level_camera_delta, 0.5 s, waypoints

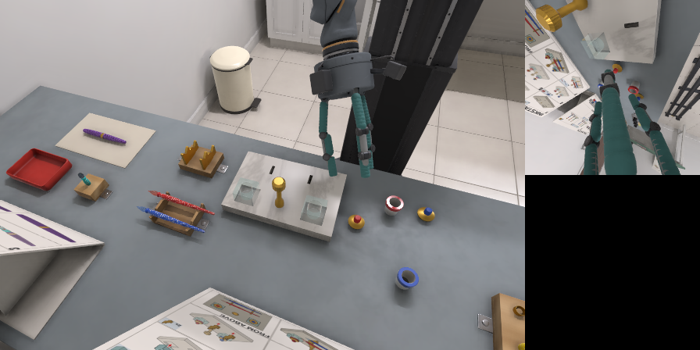R 148 456 352, 13 72 -69, -14 70 70, 70. Camera 571, -5 80 60, 100 6 0

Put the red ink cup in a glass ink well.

R578530493502476500500
